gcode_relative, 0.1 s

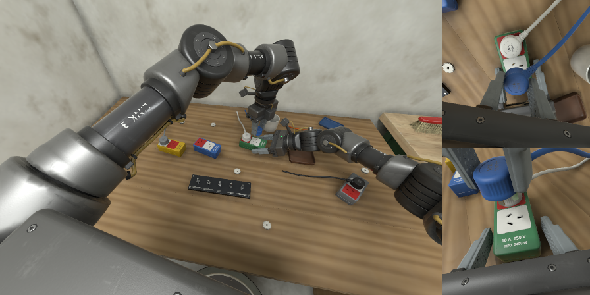R 647 36 20, 9 86 -49, 99 -11 0, 73. L 648 48 102, 0 0 -100, 85 -53 0, 35. Base. Head 19 47. Camera 125 25 544, 64 22 -74, 32 -95 0

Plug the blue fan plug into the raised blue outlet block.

T1 G91 G1 X0.0 Y0.0 Z0.0 A0.0 B0.0 C0.0 S79.8
T2 G91 G1 X0.0 Y0.0 Z0.0 A0.0 B0.0 C0.0 S25.5
